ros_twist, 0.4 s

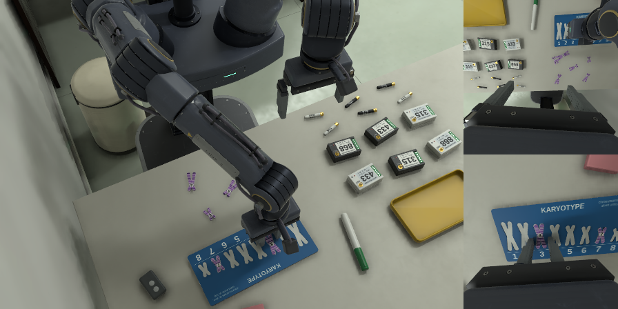R 620 1 18, 0 0 -100, 13 -99 0, 29. L 477 133 257, 0 0 -100, 0 -100 0, 110. Camera 995 -188 1021, -51 15 -85, 32 95 -2

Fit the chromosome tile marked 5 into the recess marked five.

right_twist: {linear: {x: -0.041, y: -0.009, z: 0.048}, angular: {x: -0.01, y: 0.01, z: 0.14}}
right_gripper: {position: 0.056}
left_twist: {linear: {x: 0.000, y: 0.000, z: 0.000}, angular: {x: 0.00, y: 0.00, z: 0.00}}
left_gripper: {position: 0.110}
